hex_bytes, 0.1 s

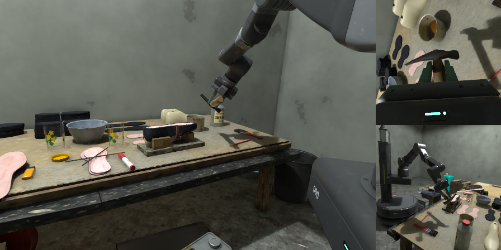R 128 144 1024, -42 81 41, 83 52 -19, 28. Camera 319, 1 24 97, 100 -3 0

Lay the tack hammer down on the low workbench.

85684E8247428697C5FFE
